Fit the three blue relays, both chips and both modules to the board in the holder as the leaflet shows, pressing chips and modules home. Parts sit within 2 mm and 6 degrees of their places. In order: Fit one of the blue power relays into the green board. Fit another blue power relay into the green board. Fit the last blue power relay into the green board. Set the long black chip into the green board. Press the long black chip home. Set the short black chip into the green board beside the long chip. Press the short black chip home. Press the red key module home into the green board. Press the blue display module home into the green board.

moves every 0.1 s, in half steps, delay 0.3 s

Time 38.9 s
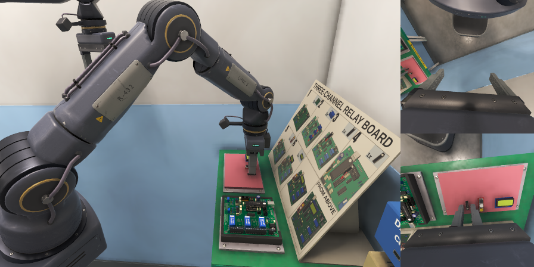C525 R536609403500600500512500599016e485505363 L428540425500600500415500553110e351477410

R496508498
R498504498
hold
hold
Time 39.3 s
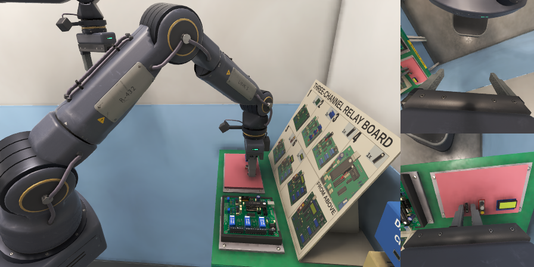C525 R536612403500600500512500599016e486506364 L428540425500600500415500553110e351477410

R498498500500500500492
hold
hold
hold
hold
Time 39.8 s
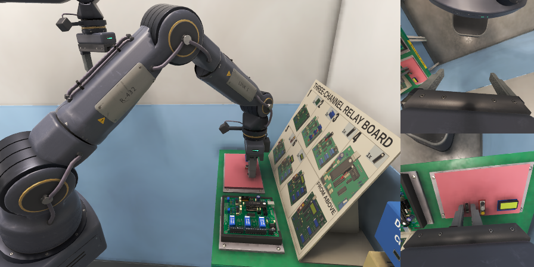C525 R536613403500600500512500599016e486507364 L428540425500600500415500553110e351477410

hold
R496486500500500498497
R496472498
R496452496
R496442488
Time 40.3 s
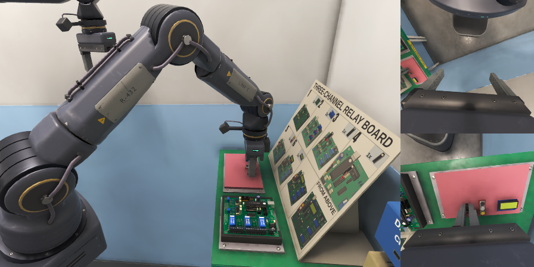C525 R536613403500600500512500599007e486507364 L428540425500600500415500553110e351477410

R491446458
R484460426e483458440
R478476400e483458430
R476490393
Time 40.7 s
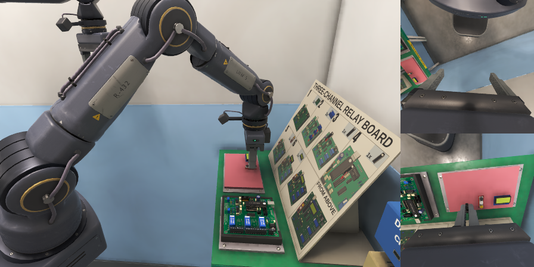C525 R535603401500600500512500599006e484502362 L428540425500600500415500553110e351477410

R474498389
R474502391
R478510406
R484520426
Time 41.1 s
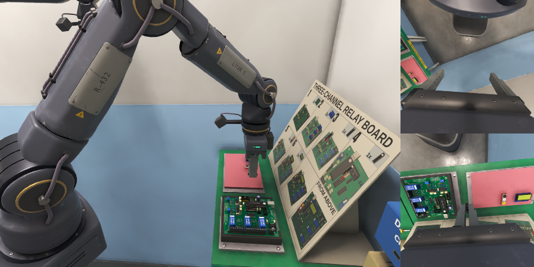C525 R531599381501600500512500599006e479493348 L428540425500600500415500553110e351476410

R489528456
R494532480
R496520496
R496508498
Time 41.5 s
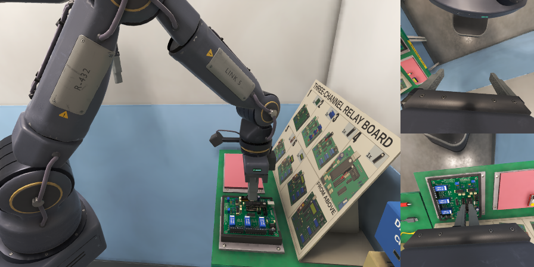C525 R527602363500600500512500599006e476489339 L428540425500600500415500553110e351476410

hold
hold
R498500500
R498502500
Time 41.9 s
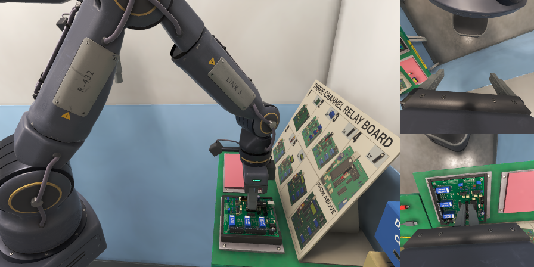C525 R527606362500600500512500599006e478491339 L428540425500600500415500553110e351476410

R496502500
R496502498
R498502498
R498502500
R498502500
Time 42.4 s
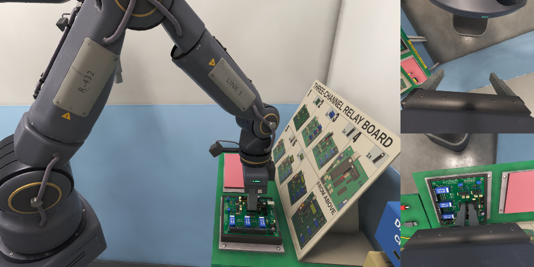C525 R527607362500600500512500599006e478491339 L428540425500600500415500553110e351476410

R498502500
hold
hold
R498500500500498500505
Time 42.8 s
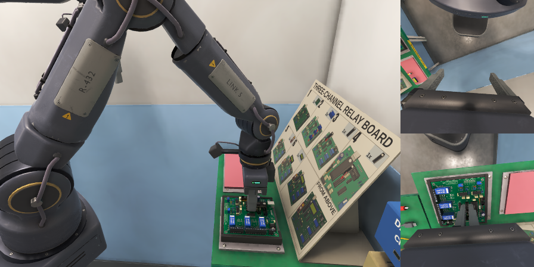C525 R527608362500600500512500599006e479491339 L428540425500600500415500553110e351476410

hold
hold
hold
hold
hold
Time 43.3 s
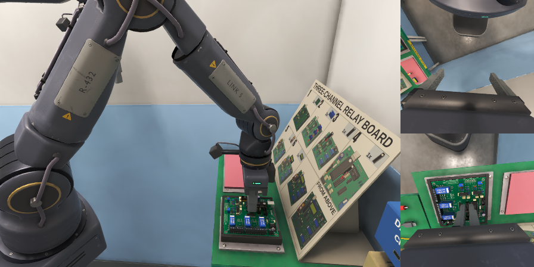C525 R527608361500600500511500599011e479491339 L428540425500600500415500553110e351476410

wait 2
R496492500
R496486500502500500489
hold
R498494500
hold
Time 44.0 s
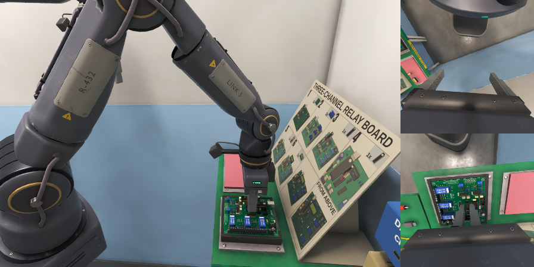C525 R527607361500600500511500599011e479491339 L428540425500600500415500553110e351476410

hold
hold
hold
R498502498
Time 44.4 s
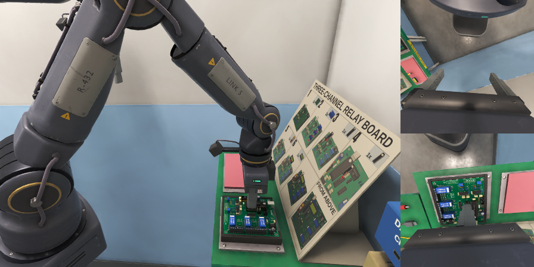C525 R527606362500600501511499599000e478491339 L428540425500600500415500553110e351476410

R498506498
R498508498
R496510500
R496510500
R496514500
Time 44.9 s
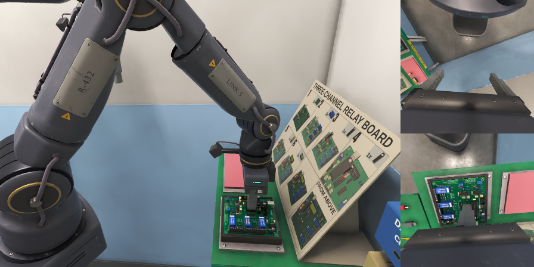C525 R527607361500600501511499599000e478491339 L428540425500600500415500553110e351476410

hold
hold
hold
hold
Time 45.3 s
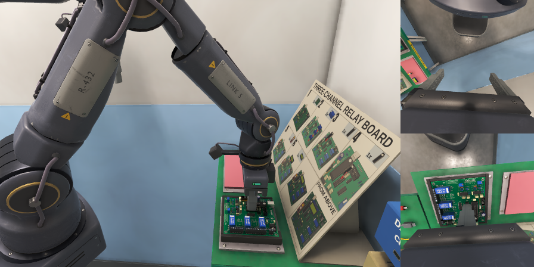C525 R527608361501600501511499599000e479491339 L428540425500600500415500553110e351476410

R496494500
R498476502500500502521
R500458510
R502452524
R507464552
R514480578
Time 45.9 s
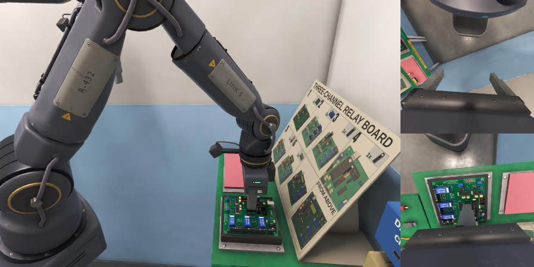C525 R527606362500600500511500599000e478491339 L428540425500600500415500553110e351477410

R516492596
R518496602
R518498606
R518500604
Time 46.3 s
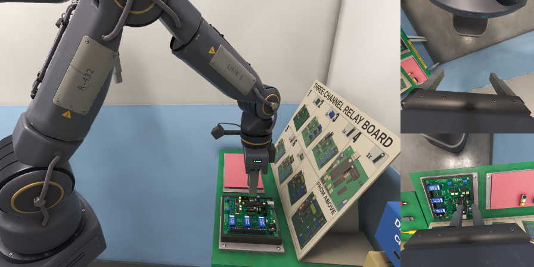C525 R529599372499600501511499599021e477490342 L428540425500600500415500553110e351476410

R516500600
R516504596500500498500
R512518578
R509530556
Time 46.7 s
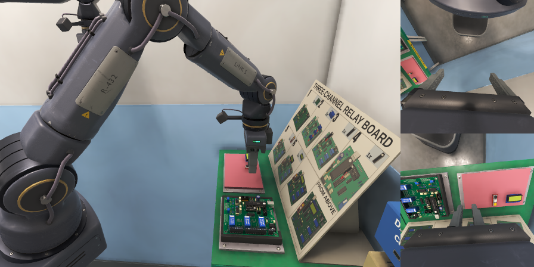C525 R533599393499600500511500599021e481497354 L428540425500600500415500553110e351476410

R503536532
R500532512
R498520500
hold
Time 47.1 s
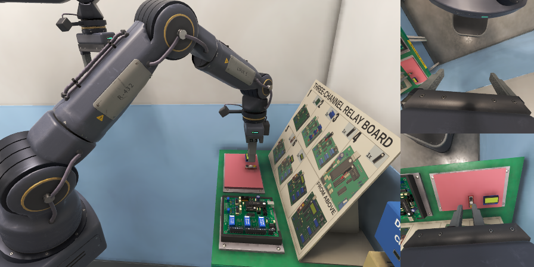C525 R536602409500600500511500599021e484505366 L428540425500600500415500553110e351476410

hold
hold
R498506500
R498512500
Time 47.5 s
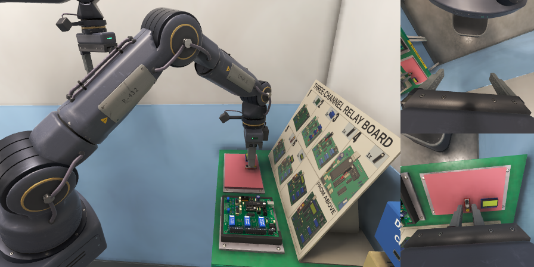C525 R537608412500600500511500599021e486508368 L428540425500600500415500553110e351476410

R498516500500502500500
R498512500
R498508498
R498502498
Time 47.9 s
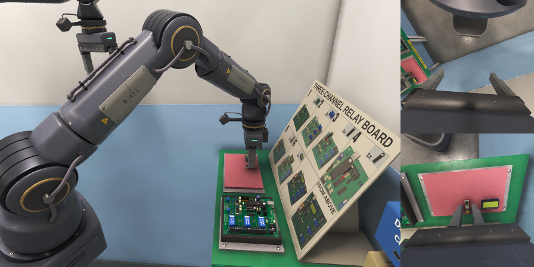C525 R537610412500600500511500599021e486509368 L428540425500600500415500553110e351476410

hold
R498498500500500500487
hold
hold
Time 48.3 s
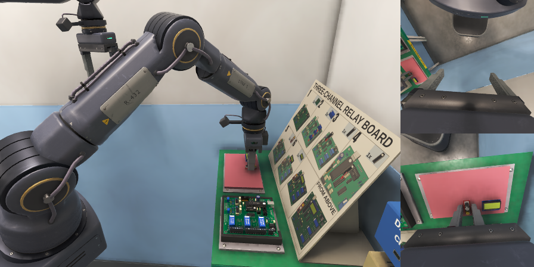C525 R537611412500600500512500599021e487510369 L428540425500600500415500553110e351476410

hold
hold
hold
hold
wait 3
